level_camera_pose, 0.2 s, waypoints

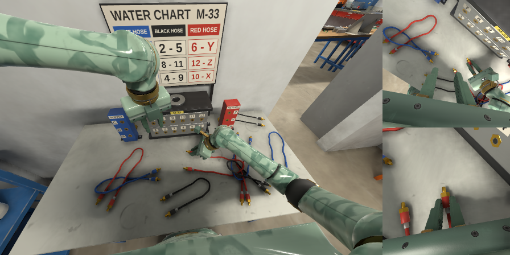R 9 562 336, -58 80 14, 25 1 97, 14. L -118 299 274, -7 99 11, 85 0 53, 32. Base. Camera 580, 0 75 67, 100 0 0
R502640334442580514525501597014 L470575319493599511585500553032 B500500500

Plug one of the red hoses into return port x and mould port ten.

R503634335442580514525501597000
